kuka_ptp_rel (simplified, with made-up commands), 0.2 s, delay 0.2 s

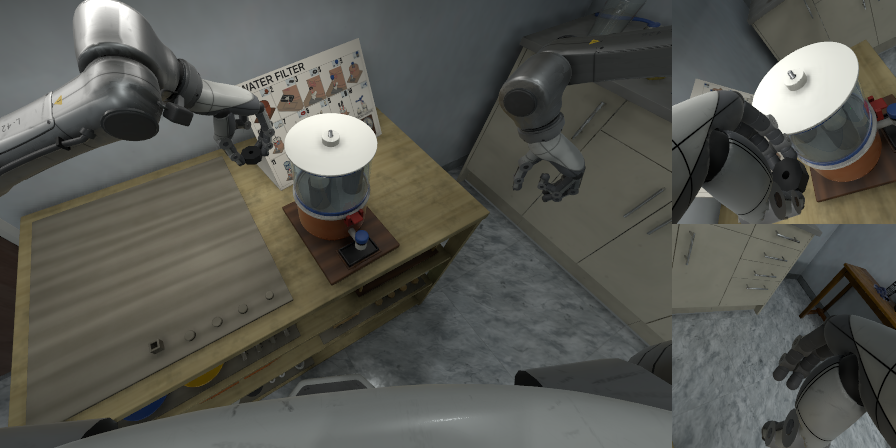R joints 90 78 -109 99 -94 96 -24, 490 -465 205, 0 0 -100, -51 -86 0, 42, tips 14 22 134, 26 79 135, 7 80 135, -11 44 71. L joints 56 56 -44 133 69 -75 32, 548 106 304, -2 0 -100, -64 77 1, 29, tips 15 -27 134, 26 -72 136, 6 -72 135, -11 -46 60. Torso joints 781. Base. Head -6 56. Camera 127 -8 668, 56 -6 -83, -10 -100 0

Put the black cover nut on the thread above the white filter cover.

R: PTP_REL {A1 0.02, A2 0.03, A3 0.00, A4 0.06, A5 0.00, A6 0.01, A7 0.04}
R: GRIP(42.0)
L: PTP_REL {A1 5.50, A2 -7.52, A3 -4.16, A4 -3.14, A5 -5.93, A6 -9.04, A7 14.52}
L: GRIP(14.0)
